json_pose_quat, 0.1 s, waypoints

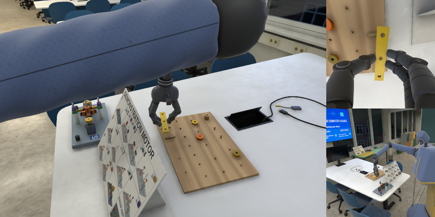R 780 -322 74, -1 3 -100, -61 79 3, 21, tips 0 -22 176, 15 22 177, -15 21 178. Base. Camera 123 -710 650, 71 42 -56, 51 -86 -1
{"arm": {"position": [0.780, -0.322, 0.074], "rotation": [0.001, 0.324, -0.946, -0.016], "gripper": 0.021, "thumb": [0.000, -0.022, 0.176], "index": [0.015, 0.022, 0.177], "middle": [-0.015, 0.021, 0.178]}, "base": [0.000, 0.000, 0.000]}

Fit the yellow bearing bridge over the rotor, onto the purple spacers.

{"arm": {"position": [0.786, -0.244, 0.120], "rotation": [-0.001, 0.179, -0.984, -0.016], "gripper": 0.007, "thumb": [0.000, -0.007, 0.170], "index": [0.015, 0.011, 0.174], "middle": [-0.015, 0.009, 0.174]}, "base": [0.000, 0.000, 0.001]}
